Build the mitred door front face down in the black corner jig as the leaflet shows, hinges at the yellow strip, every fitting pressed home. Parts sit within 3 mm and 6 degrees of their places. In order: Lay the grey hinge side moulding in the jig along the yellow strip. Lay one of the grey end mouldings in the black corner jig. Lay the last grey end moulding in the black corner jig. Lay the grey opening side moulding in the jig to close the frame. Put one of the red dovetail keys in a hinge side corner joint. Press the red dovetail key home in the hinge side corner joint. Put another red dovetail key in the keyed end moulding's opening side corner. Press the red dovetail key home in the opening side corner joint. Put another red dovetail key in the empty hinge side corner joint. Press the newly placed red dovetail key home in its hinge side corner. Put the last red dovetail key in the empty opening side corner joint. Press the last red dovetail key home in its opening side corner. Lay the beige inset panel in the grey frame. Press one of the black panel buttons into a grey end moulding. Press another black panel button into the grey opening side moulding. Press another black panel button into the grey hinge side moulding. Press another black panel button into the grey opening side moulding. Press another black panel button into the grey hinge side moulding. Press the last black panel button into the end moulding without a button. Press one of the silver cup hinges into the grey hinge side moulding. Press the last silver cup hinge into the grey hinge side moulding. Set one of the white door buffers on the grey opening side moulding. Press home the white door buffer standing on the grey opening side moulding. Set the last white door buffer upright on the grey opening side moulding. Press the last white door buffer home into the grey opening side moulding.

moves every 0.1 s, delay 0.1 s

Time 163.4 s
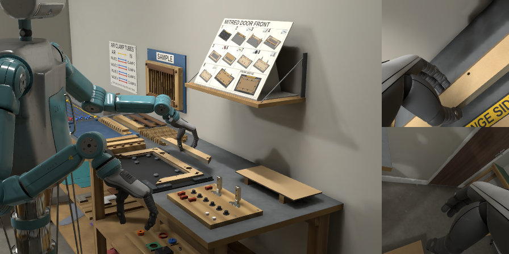C514 R463629535500600500595500468055t515512624i521582625m504582626e375612533 L494646749502600500413501450039t515481624i521427625m504427625e401592740

L460489471e468496515
L460494470e469497511
L459498469e471498508
L459499470e473498506
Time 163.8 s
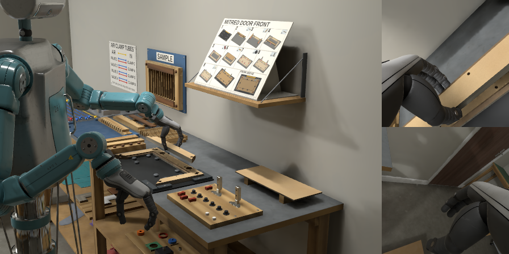C514 R463629535500600500595500468055t515512624i521582625m504582626e375612533 L478641737502600500413502450039t515481624i521427625m504427625e387591746

L458501470e474498505
L459503470e476499502
L460508470e477502499
L462511472
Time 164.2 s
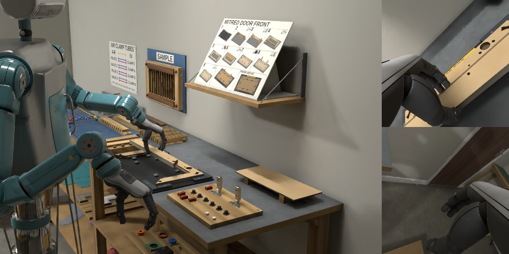C514 R463629535500600500595500468055t515512624i521582625m504582626e375612533 L460642724502600500413502450039t515481624i521427625m504427625e375590748

L465513475
L473514480
L483517487500499501500
L492514494
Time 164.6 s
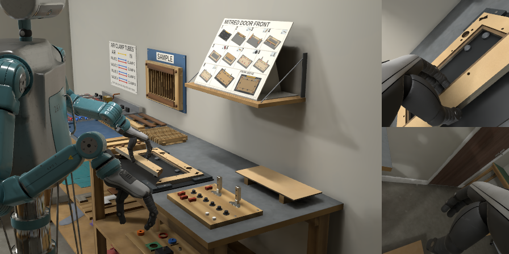C514 R463629535500600500595500468055t515512624i521582625m504582626e375612533 L447648715502600500413501450039t515481624i521427625m504427625e366592746

L497507498
hold
hold
hold
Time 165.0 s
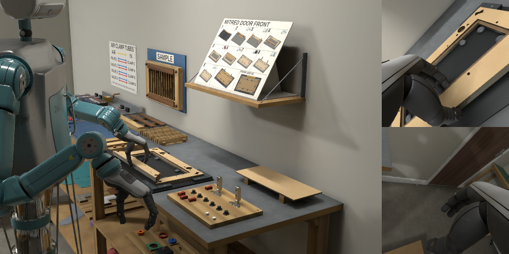C514 R463629535500600500595500468055t515512624i521582625m504582626e375612533 L446651714501600500414501449039t515481624i521427625m504427625e365594744

L501500500500501501500
L501503501500502501500
L502505501
L502505501
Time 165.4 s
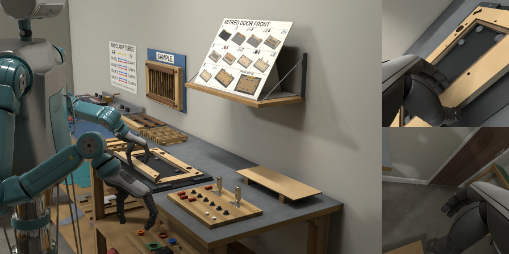C514 R463629535500600500595500468055t515512624i521582625m504582626e375612533 L446652714500600500413500451039t515481624i521427625m504427625e365594744

L502504501
L501505501
L501505500
L500505500
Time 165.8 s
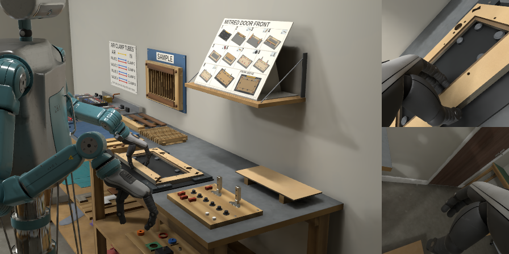C514 R463629535500600500595500468055t515512624i521582625m504582626e375612533 L447654714500600500413500451039t515481624i521427625m504427625e365595744

L500505500
L500505500
L500503500
hold
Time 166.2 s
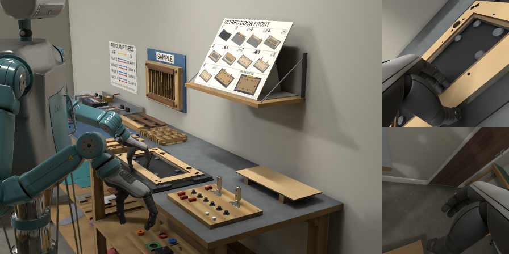C514 R463629535500600500595500468055t515512624i521582625m504582626e375612533 L447656714500600500413500451039t515481624i521427625m504427625e365596743

hold
Lt500487498i500508499m500504499
Lt500501500i500501500m500501500
L500499500i500499500m500499500
L500497500t500502500i500498500m500498500
L500488500t500501500i500498500m500497500
L500480500t500502500i500497500m500497500
